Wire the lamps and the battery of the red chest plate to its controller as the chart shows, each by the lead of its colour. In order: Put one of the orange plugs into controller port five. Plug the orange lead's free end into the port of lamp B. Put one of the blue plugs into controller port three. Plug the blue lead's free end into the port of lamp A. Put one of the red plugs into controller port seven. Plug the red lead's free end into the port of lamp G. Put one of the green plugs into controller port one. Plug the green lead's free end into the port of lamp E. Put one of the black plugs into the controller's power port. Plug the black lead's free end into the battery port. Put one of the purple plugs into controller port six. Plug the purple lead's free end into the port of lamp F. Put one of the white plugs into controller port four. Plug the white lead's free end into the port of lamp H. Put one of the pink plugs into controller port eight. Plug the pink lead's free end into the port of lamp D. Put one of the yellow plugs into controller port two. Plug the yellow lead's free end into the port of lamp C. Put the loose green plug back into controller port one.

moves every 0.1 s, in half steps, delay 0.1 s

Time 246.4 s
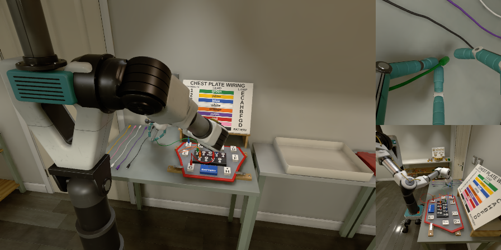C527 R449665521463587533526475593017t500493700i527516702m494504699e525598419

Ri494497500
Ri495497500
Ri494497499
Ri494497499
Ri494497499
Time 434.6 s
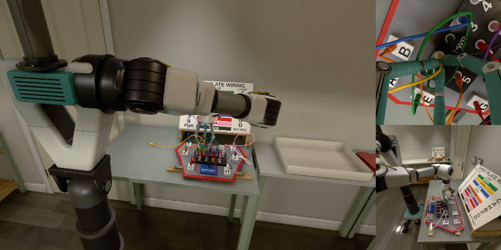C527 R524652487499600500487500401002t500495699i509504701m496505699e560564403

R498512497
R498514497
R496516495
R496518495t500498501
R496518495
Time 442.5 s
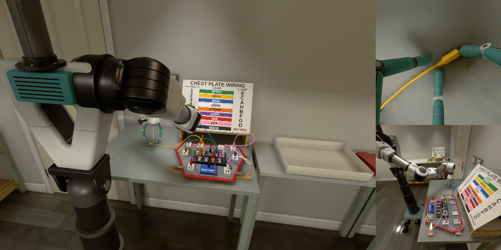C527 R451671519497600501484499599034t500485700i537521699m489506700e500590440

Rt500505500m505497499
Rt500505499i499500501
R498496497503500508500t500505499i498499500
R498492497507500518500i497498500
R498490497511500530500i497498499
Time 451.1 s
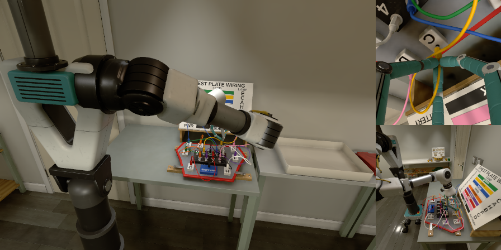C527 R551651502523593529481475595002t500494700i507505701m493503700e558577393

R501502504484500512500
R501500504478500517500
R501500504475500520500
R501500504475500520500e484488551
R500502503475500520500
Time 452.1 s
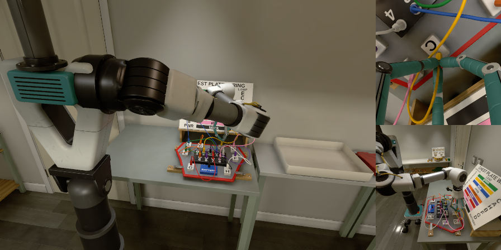C527 R551652503503600503484497599003t500493700i506504700m492504700e552575409

Rt500501499i498498499m507498498
R498500497t500502498i498498499m508498497
Rt500503499i498497499
hold
hold
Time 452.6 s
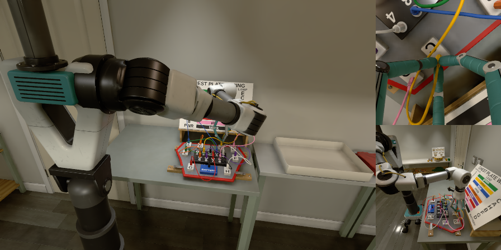C527 R551653503500600500484500599003t500492699i509502699m494504699e551574410

R496502498
R496504498
R496506498
R496510498
R498512497
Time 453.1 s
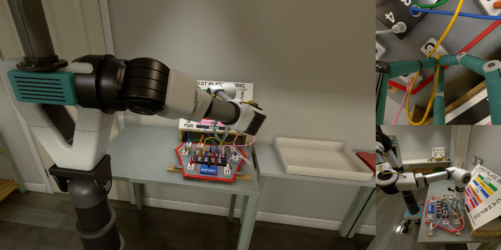C527 R551653503500600500484500599003t500492700i509502699m495505699e551575410

R498514497
R499516496m504498499
R498516494t500504500
R498518494
R498520494i496499499m503497499
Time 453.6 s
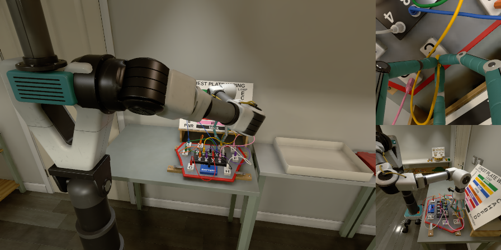C527 R551654503500600500484500599003t500493700i510501699m496505699e551575410

hold
Rm502497499
R495510497
R496506498
R496502498
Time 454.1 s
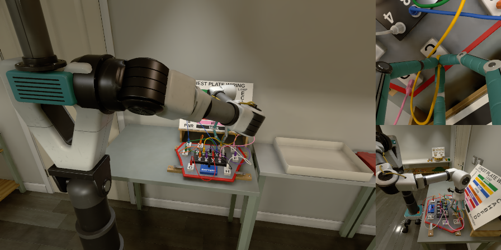C527 R551655503500600500484500599003t500493700i510502699m495506699e551575410

R496500498
R496500498
hold
hold
Rt500494499i501505500m493501501
Rt500487498i507509500m487504500
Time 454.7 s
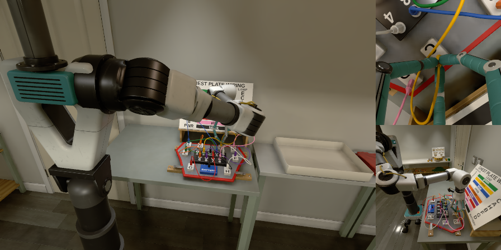C527 R551655503500600500484500599005t500492700i510502699m494505699e551575410

Rt500479498i513513500m480508500
Rt500484500i514510500m485508500
Rt500493501i508504500m493504500
Rt500500501i502500500m500501500
R497490500i499498500
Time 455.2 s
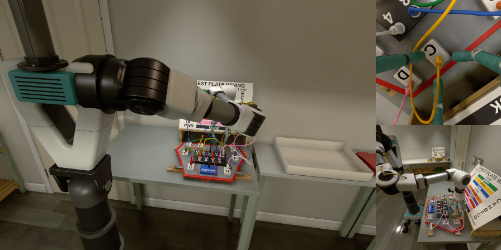C527 R551655503500600500484500599043t500472699i524515699m475513699e551575410

R497480500
R497458500
R498428497
R496400495
R497380492
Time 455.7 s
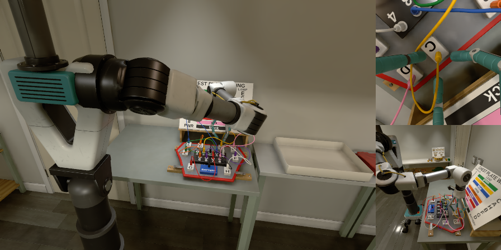C527 R551647503500600500484500599041t500473699i523513699m476513699e553573410

R492374481
R483380462
R469400435e539462453
R453428409
R435458393
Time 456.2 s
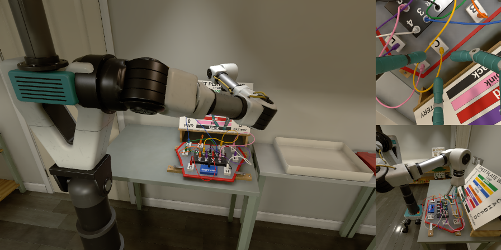C527 R547625495500600501484499599041t500473699i523513699m476513699e559565404

R421480391
R406496411
R391508446
R379516479
R369522502
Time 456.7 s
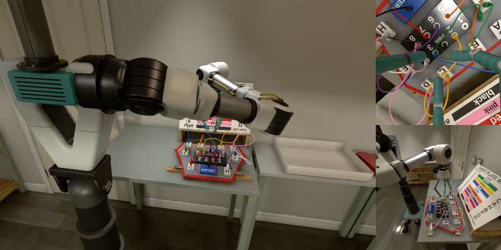C527 R530624480501600501484499599041t500473699i523513699m476513699e562565395

R376520514
R394516515
R425510511
R457504504
R480500501
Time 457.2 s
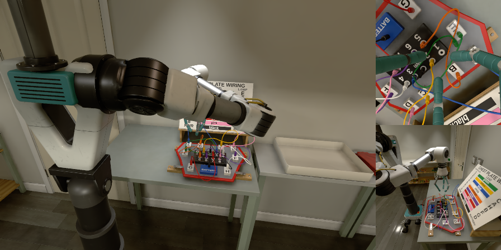C527 R511628482500600500484500599041t500473699i523513699m476513699e556572404

hold
hold
hold
R493502495504512499500t500505500i496498500m504498500
R490508490512524498500
R483514485522544498500t500505500i496498500m504498500
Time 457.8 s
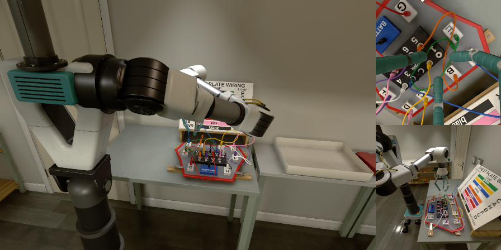C527 R510629482500600502489498599034t500477699i520512699m479512699e556573404

R478520482527560499500t500503500i497498500m504498500
R475524479532572502500t500504499i495497499m505497499
R473526478535576505500t500501500i499499500m501499500e511524437
R473526478537578509500t500502499i498498499m502498499
R473528478537576511500t500506499i493496498m507496498
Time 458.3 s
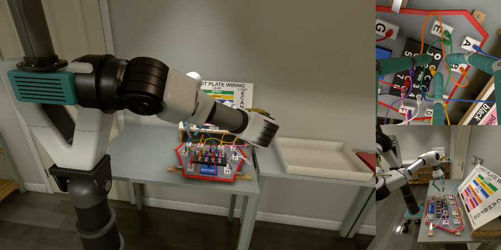C527 R506633480505598522534478591025t500481699i516509699m484509699e557578393

R475532482533566512500t500500501i501501501m500500501
R481534489527554512500
R487540500519534508500t500496501
R495544509512520506500m498501500
R498548514
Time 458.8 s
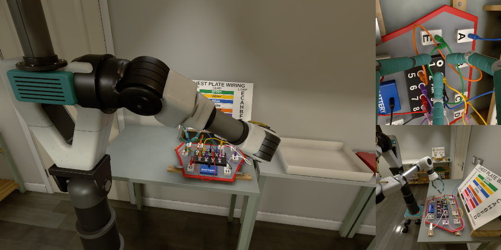C527 R503640480508593536564468570026t500481700i517510700m484509700e556585385

R501550517
R502550519
R502548519
R501540514
R500532510
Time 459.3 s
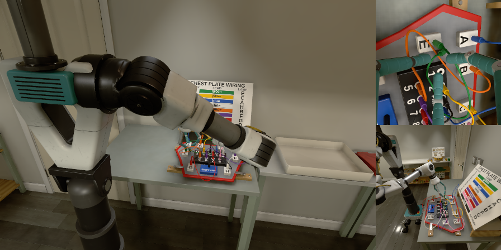C527 R504650484508593537566467568026t500481699i517511700m483509699e553589385

R499520506i500498500
hold
hold
Ri500497500
hold
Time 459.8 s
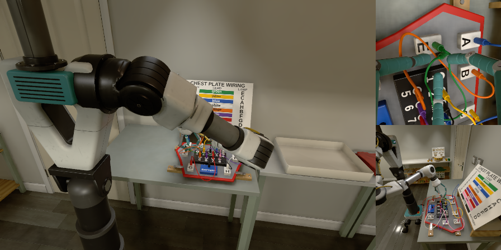C527 R504653485508593537565467568026t500481699i517511700m483509699e552590385

Ri501496499
hold
Rt500503500i497497500m503498500
Ri497498501
Rt500504501m503498501
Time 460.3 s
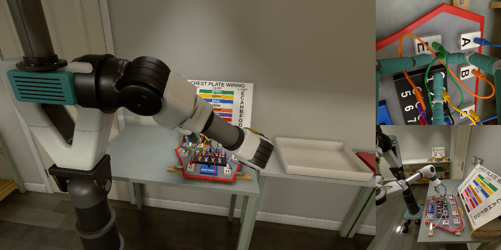C527 R504653485508593537565467568022t500483699i515510700m485508699e552590385

Rt500504500i496497500m503498500
Rm503499500
hold
hold
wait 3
R498498497501512504500
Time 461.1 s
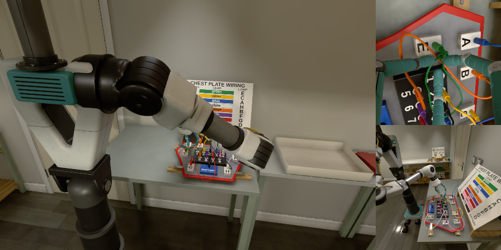C527 R504653485508593537565467568015t500487700i512508700m489507700e552590385

R499498498502526509500e499504496
R497498500504546517500
R497500500504562525500
R497500500505572529500
R499500498507578531500
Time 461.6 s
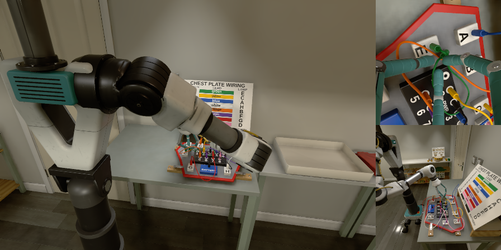C527 R504653485508593536586475545014t500487700i511507700m489507700e550594384

R499498498508580532500e474536480
R499498498508582532500
R497498500508582532500
R497498500508582532500
R496500498507582531500e459544481
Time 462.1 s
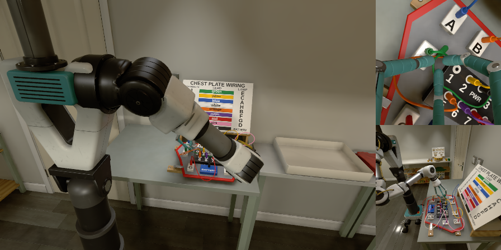C527 R504653485507593537599496491014t500487700i511507700m489507700e543602381

R498500497507582531500
R499498498507582531500e421568478
R498498501508582532500e380590475
R497500500508582532500e339604478
R499500498507584531500e315598486
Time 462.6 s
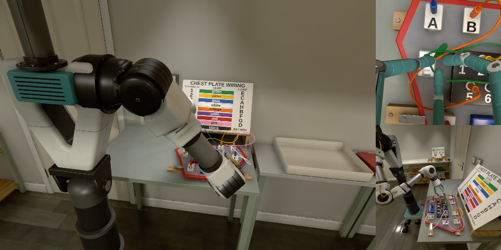C527 R504653485506593537578519440013t500487699i511507700m489507699e525617377

R500500497507584531500e298584500
R500500497507584531500e288564513
R499502496505582529500e281544526
R499500496505582529500e282520541
R498500497505582529500e285498554
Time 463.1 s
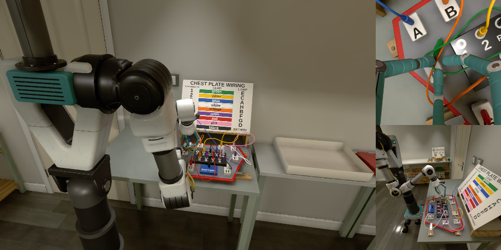C527 R504654485506593537528534410013t500488699i511507700m489507699e484629380

R496500498505582529500e298478561
R496500498505582529500e325464563
R499500498505580529500e334446574
R499498498505564522500e370446565
R499498498503540513500
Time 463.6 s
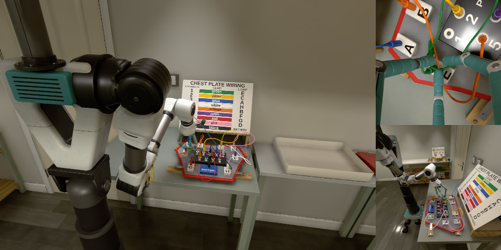C527 R504654485507592537471538412013t500487699i511507700m489507699e448623392

hold
hold
hold
R497498500500500500500
R497498500
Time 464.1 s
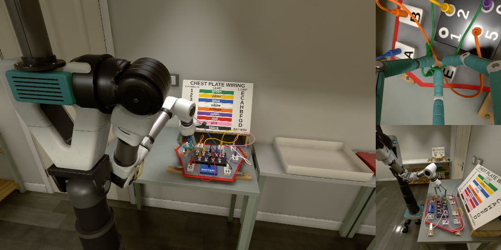C527 R505654485508593537463537415013t500487699i511507700m489507699e444620394

hold
R499496498
R498492497
R497484492499498498500
R494474489500494497500
R494464487500492497500
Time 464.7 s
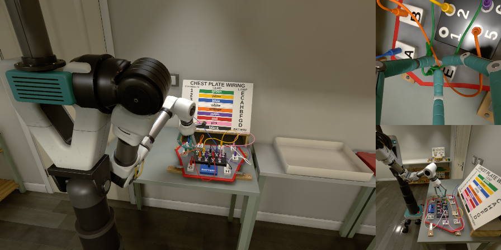C527 R504653485508593537464537414013t500487699i511507700m489507699e444620395

R494452479499490496500
R493440475498486494500
R492428471499484493500
R492424471499482493500
R493432472498484494500e517500515
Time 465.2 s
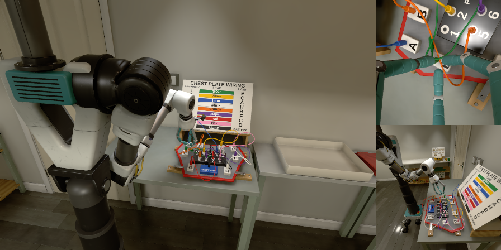C527 R503641480508592537473538411013t500487699i511507700m489507699e444620396

R494444477498486494500
R495464484
hold
hold
hold
